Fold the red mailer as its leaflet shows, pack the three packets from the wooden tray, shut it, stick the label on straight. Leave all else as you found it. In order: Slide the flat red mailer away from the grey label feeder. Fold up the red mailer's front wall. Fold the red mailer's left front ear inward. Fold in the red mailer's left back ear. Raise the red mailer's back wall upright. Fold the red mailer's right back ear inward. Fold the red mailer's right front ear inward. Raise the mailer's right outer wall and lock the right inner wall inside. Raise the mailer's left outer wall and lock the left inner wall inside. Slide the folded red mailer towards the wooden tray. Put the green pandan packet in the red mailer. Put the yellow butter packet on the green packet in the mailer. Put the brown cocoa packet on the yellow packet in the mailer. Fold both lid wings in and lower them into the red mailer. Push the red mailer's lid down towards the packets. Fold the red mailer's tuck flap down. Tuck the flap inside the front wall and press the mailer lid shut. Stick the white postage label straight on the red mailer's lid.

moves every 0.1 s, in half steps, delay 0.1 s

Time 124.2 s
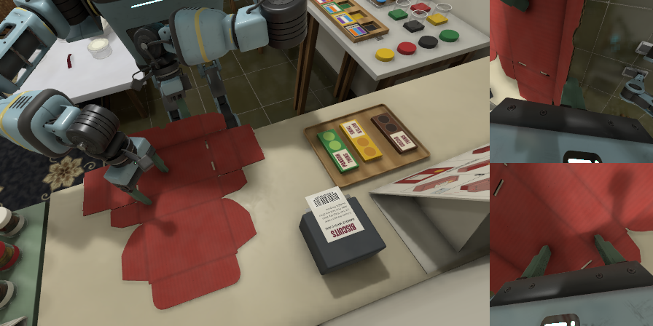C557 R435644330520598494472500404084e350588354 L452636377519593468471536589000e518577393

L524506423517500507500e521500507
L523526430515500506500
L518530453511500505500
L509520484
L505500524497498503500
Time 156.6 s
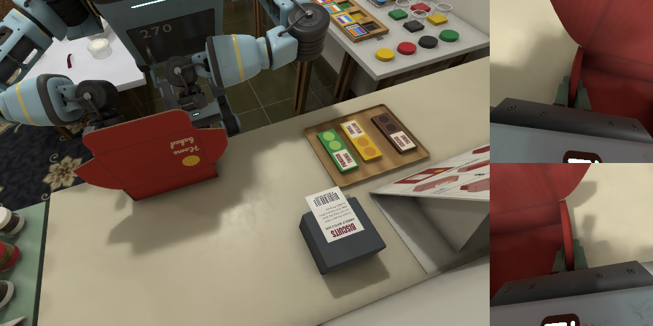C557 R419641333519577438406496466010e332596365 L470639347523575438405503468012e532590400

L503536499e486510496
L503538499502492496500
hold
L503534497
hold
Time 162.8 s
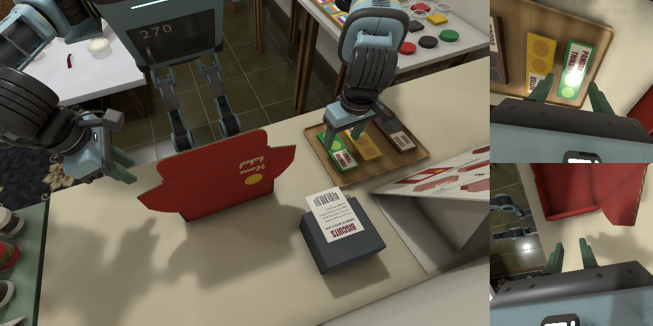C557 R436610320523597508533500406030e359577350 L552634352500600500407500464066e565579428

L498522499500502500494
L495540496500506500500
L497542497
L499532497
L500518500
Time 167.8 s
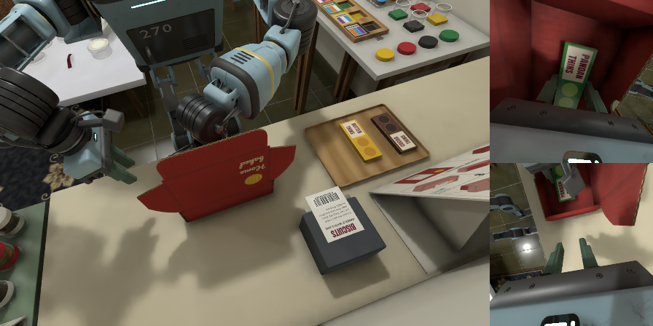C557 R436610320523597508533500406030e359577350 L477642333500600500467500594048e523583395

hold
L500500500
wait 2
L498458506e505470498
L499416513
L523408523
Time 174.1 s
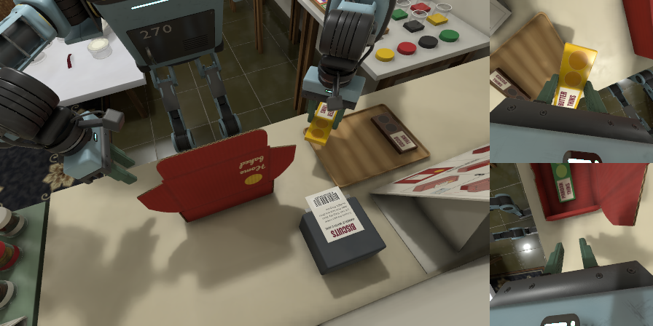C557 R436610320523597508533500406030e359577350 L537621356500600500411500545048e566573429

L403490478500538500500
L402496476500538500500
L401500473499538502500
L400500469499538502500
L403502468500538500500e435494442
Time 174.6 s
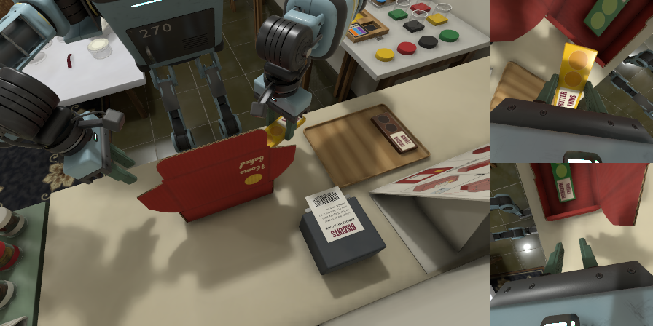C557 R436610320523597508533500406030e359577350 L510619350500600500433500574048e555572415

L406502467500538500500e435492449
L410504466500538500500
L415508464500534500500
L421510462499528502500
L430516460499518502500
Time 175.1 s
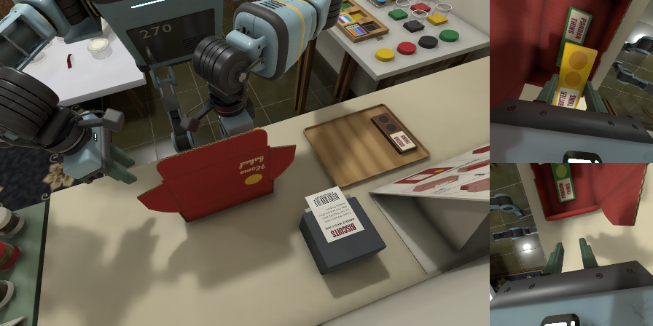C557 R436610320523597508533500406030e359577350 L486621341500600501462499592048e537572401

L443518461
L467514475
hold
hold
hold
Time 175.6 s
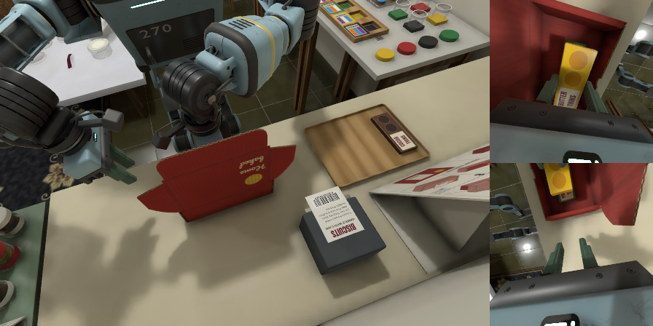C557 R436610320523597508533500406030e359577350 L476624334500600500467499594048e523574395

L500524496
L500550494e496520498
L502564496e498526499
L503560497
L501546498
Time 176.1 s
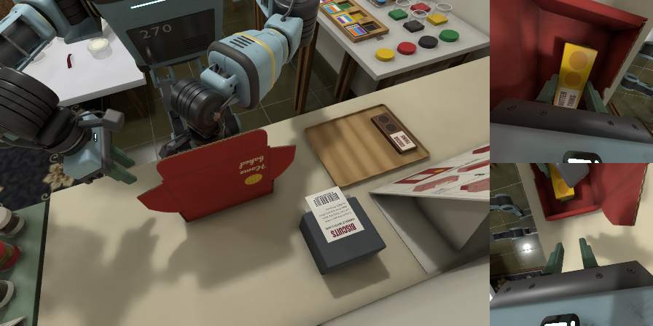C557 R436610320523597508533500406030e359577350 L476634333500600501467499594048e523578395

L500530500500500500512
L500514500
hold
hold
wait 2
L498456506
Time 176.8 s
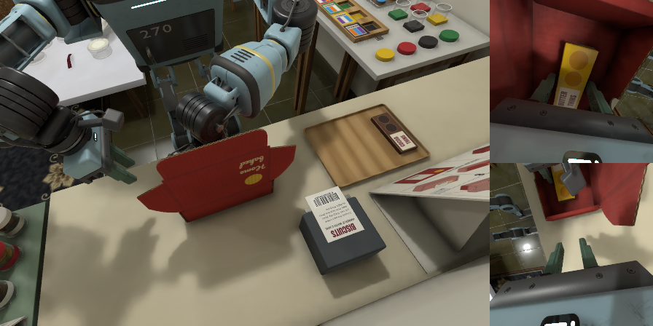C557 R436610320523597508533500406030e359577350 L476640333500600500467500594060e523582395

L501416513
L528412525e543452516
L561438537500498500500e568464529
L583460540500490500500e581478539
L590476538501482498500
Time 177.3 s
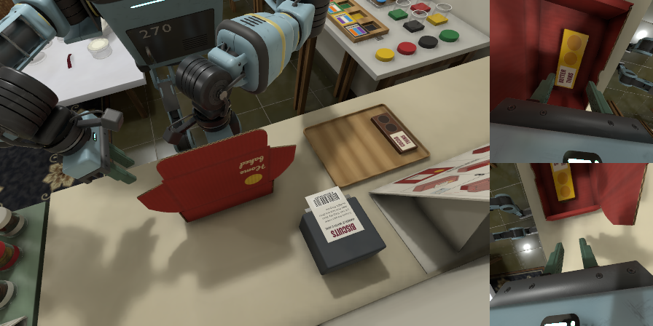C557 R436610320523597508533500406030e359577350 L482624338500600500466500594060e531573398

L593486537503472499500
L595490536502464501500
L601496534500462500500
L605498534500462500500e565496558
L606502532500464500500e559496560
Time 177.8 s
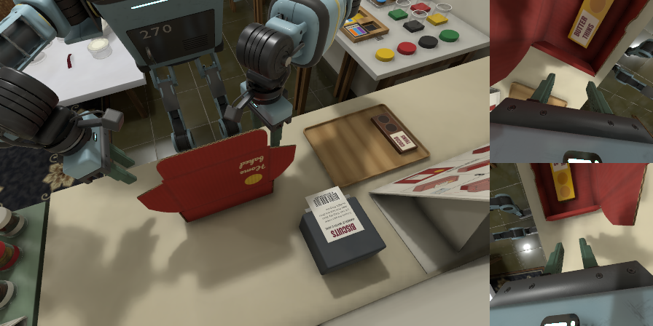C557 R436610320523597508533500406030e359577350 L508620348500600500442500582060e552573412

L607502530500466500506e554500562
L607506530500466500500e546504556
L608506528500464500500e541504557
L606510526503464499500e533504551
L607512524503464499500e527504544
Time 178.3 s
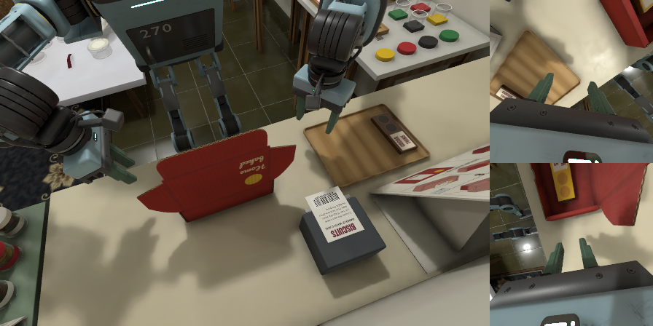C557 R436610320523597508533500406030e359577350 L537620356500600499419500558066e566573428

L606512521500464500500e524504545
L606514521500464500500
L601516517500462500500
L596520515501462498500
L586518512501462498500
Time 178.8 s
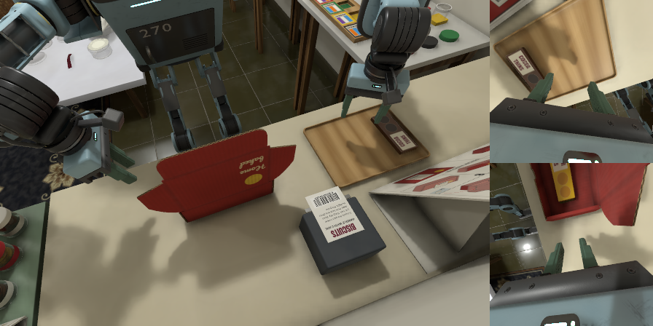C557 R436610320523597508533500406030e358577350 L566624362499600500404499527066e572574439

L580520510500462500500
L573520507498462499500
L560522506499462497500e501502498
L546522504501462498500e499500493
L537522500500462500500
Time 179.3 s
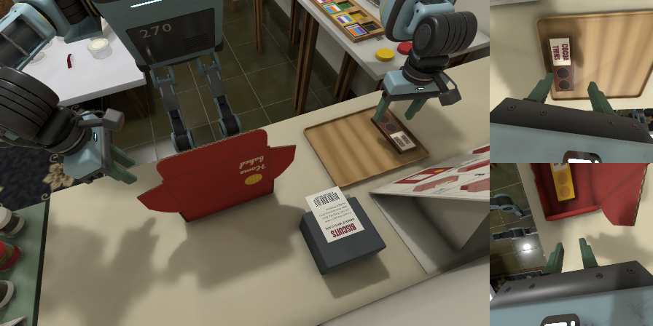C557 R436610320523597508533500406030e359577350 L587630365500600500400500491066e572576441

L524520499500466500500
L513516501500474500500
L504510502498486499500
hold
L500500500500498500500
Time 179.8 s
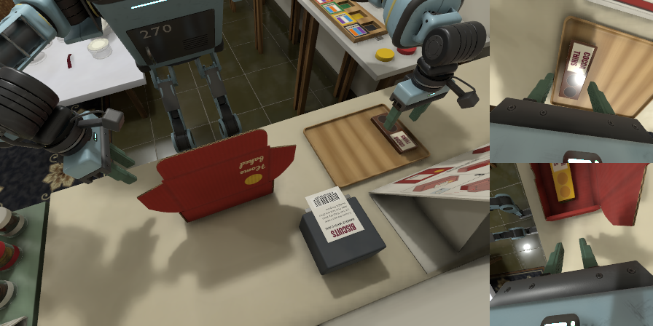C557 R436610320523597508533500406030e359577350 L592634365500600500406500465066e572578440

hold
hold
L492520494503504493493
L485538489505506487500
L489540491
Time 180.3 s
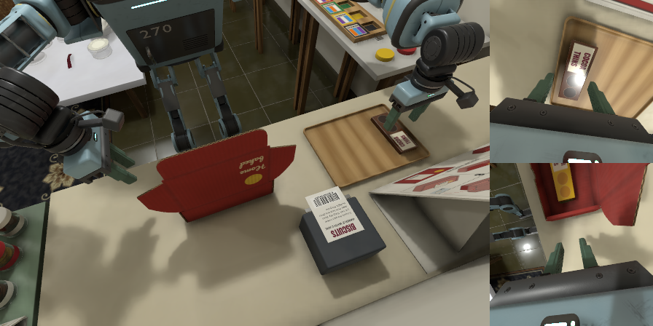C557 R436610320523597508533500406030e359577350 L592636365502600501406502465064e572579439

L497528497
L501516503
hold
L500500500
L501500498500502500487
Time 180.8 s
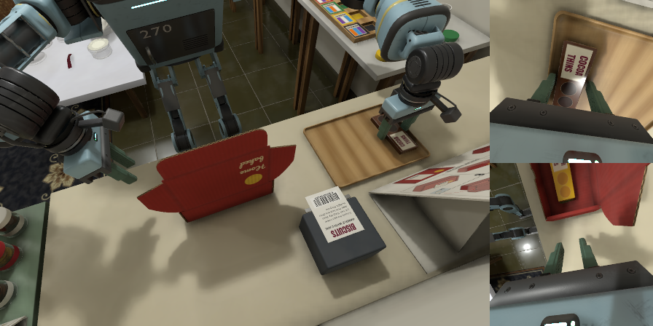C557 R436610320523597508533500406030e359577350 L590642364505600502406506466059e571581438

hold
L500500500
hold
L500496500
L500474500
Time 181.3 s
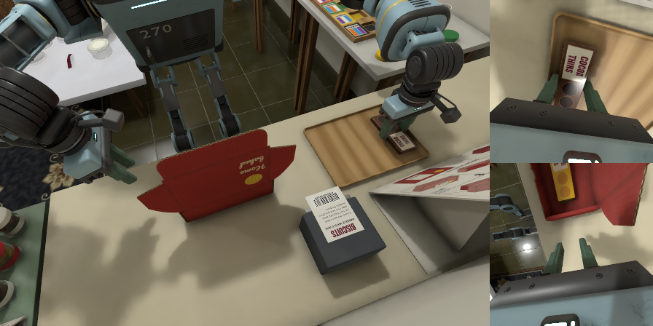C557 R436610320523597508533500406030e359577350 L590642364505600502406506467048e571581438

L498452499500502500500
L493448501500514500500
L487456501500528500500
L474464500500536500500e505480509
L460468498502538501500e503480503
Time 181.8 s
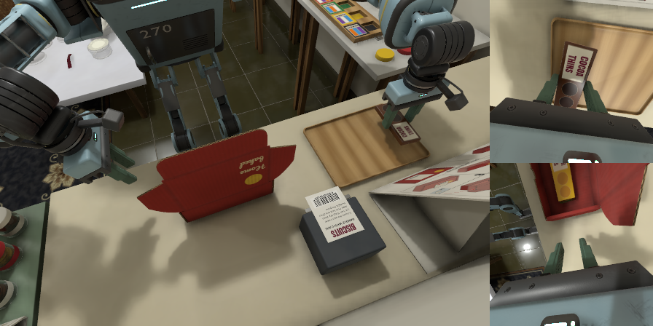C557 R436610320523597508533500406030e359577350 L588631364506600501402506481048e572578439

L447472497501536503500e502486505
L437474495501536503500
L427474493501536503500
L415478490501536503500
L407480489501538503500
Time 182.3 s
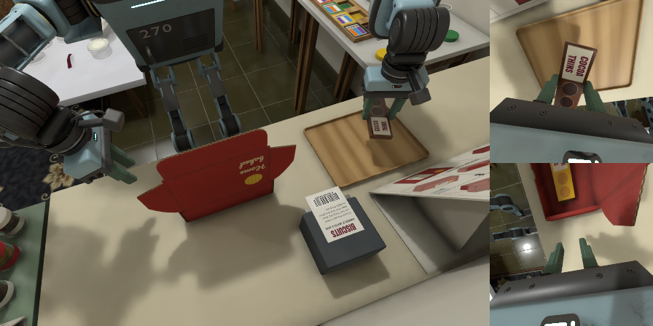C557 R436610320523597508533500406030e359577350 L572624362504600500401504515048e572574440

L401484487502536501500e488490477
L397486482500536500500e484490467
L397488482501534503500e479494463
L395492482501534503500e476496459
L396492478499534502500
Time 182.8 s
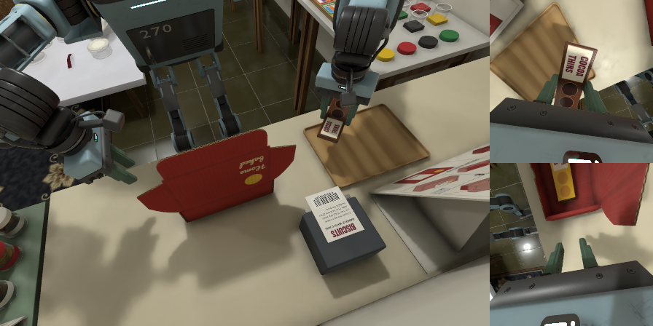C557 R436610320523597508533500406030e359577350 L544620358503600500412503547048e568572433

L396498478501532503500
L396492473501532503500
L398498474502532501500
L399500472501532503500e448496443
L400502469501534503500e443494445
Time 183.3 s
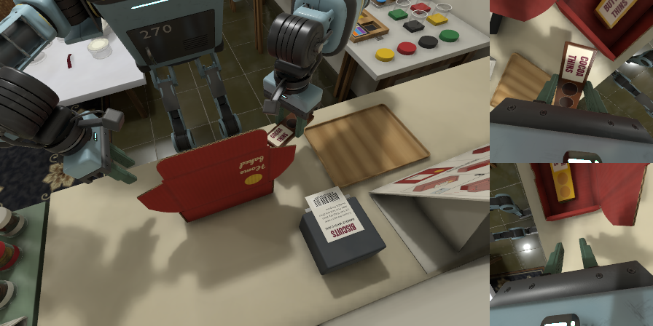C557 R436610320523597508533500406030e359577350 L516619352502600500431501572048e558572418

L399502466499536502500e436496445
L402504465499536502500e433502448
L408506465501534503500e432502451
L413506463499532502500
L422510463500526500500
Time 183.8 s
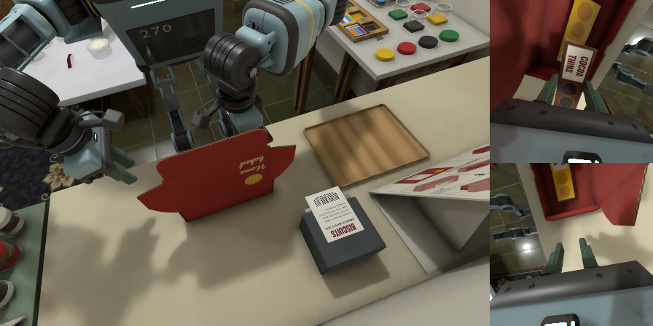C557 R436611320523597508533500406030e359577350 L490620342500600501458500591048e540571403

L432514460500516500500
L445518461
L469512476
hold
hold
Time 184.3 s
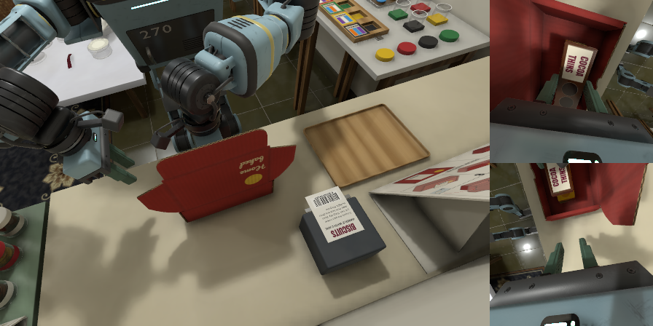C557 R436610320523597508533500406030e359577350 L476624334500600501467500594048e523573395

L502500501
L500504500
L500520496
L502538494
L502548496
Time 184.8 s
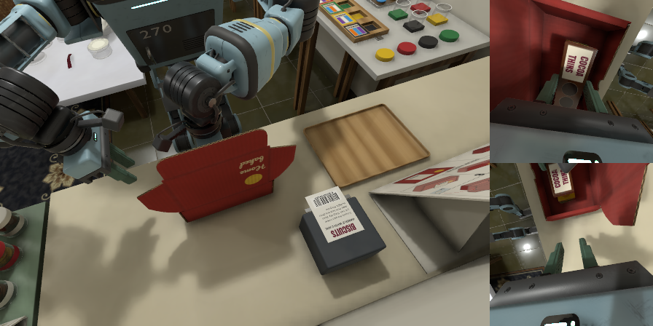C557 R436610320523597508533500406030e359577350 L476626333500600500467500594048e523574395

L502546496e499518502
L501534498
L500522500500500500511
hold
L500504500
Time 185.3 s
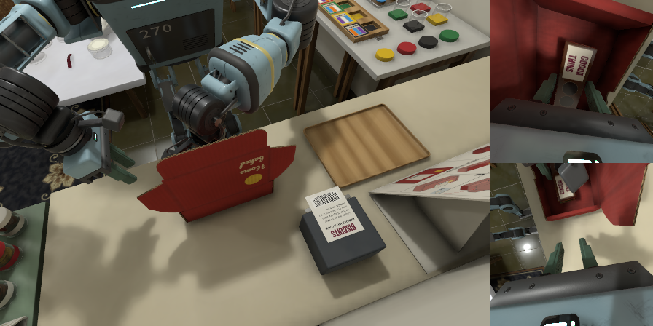C557 R436610320523597508533500406030e359577350 L476636333500600500467500594059e523579395

hold
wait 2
L498456504
L498414510499500502471
L510402522497500507500
L525412532495500511500e561460526
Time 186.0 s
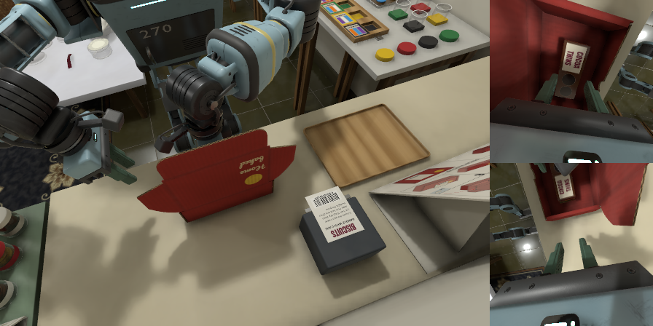C557 R436610320523597508533500406030e359577350 L476624334499600500467500594044e524575395

L548420531496500514500e567464531
L564428523497500512500e567474537
L576436510497500512500e562478539
R501498498 L584444503497500512500
R502476494 L587452494497500512500
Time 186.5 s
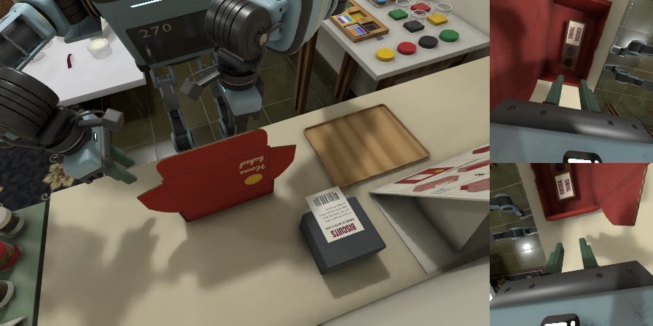C557 R436610320523597508533500406030e359577350 L492604340488599495467500594030e541567404

R507454488 L588460483497500512500
R513446479 L587466465495500511500
R518452473 L579476451496500509500
R523462466 L556490445498500506500
R528470460 L531500448
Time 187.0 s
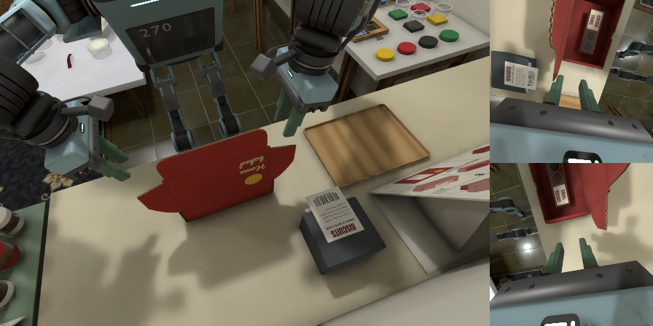C557 R439599314523597508533500406030e365571349 L515595332477597492467500594030e547564408

R531482457 L512502466
R534490456 L503502488
R531498463
R523502471
R511504483
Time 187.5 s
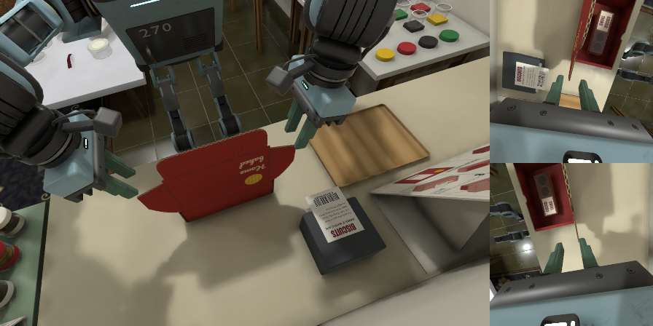C557 R447595304523597509533501406030e381566349 L517595326477597492467500594030e541563404

R503502493
hold
hold
R503520499496500498500 L494518500498500499500
R505540498 L487538501496500498500
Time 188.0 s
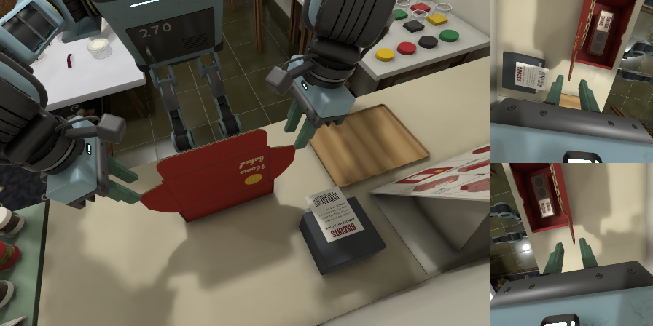C557 R448596302523597508533500406030e384565349 L517596326477597492467500594030e541563404

R507548499496500498500 L487548501496500498500
R509542499e488518497 L490544498e508520506
R506528502 L494528498e504510502
Le503500503
hold
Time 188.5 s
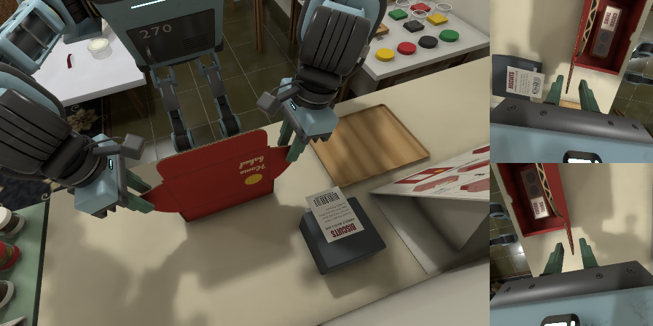C557 R450606302524597506533497406030e381571348 L514606326478597490467503594030e543569406

R500498500500500500470 L500498500500500500469
hold
hold
hold
hold
